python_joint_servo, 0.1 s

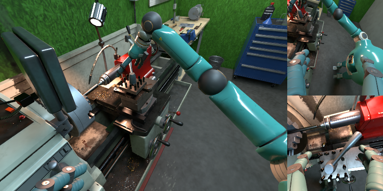R joints 113 59 -36 46 -116 99 -75, 695 -379 1193, 48 3 -87, -12 -99 -11, 120, tips 0 -70 146, 12 68 147, -12 68 147. L joints 119 65 -37 86 -40 93 -101, 393 77 1325, -17 -75 -64, -98 4 22, 126, tips 0 75 145, 12 -74 147, -12 -74 147. Torso joints 428. Camera 340 88 1522, 39 -65 -65, -87 -49 -3
right.servo_j([1.967, 1.030, -0.623, 0.799, -2.023, 1.734, -1.302])
right.gripper.move(0.120)
right.move_thumb(0.000, -0.070, 0.146)
right.move_index(0.012, 0.068, 0.147)
right.move_middle(-0.012, 0.068, 0.147)
left.servo_j([2.071, 1.142, -0.653, 1.498, -0.690, 1.631, -1.763])
left.gripper.move(0.126)
left.move_thumb(0.000, 0.075, 0.145)
left.move_index(0.012, -0.074, 0.147)
left.move_middle(-0.012, -0.074, 0.147)
torso.move(0.428)

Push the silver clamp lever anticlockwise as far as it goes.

right.servo_j([1.960, 1.020, -0.618, 0.797, -2.018, 1.688, -1.343])
right.move_index(0.012, 0.068, 0.146)
right.move_middle(-0.012, 0.068, 0.146)
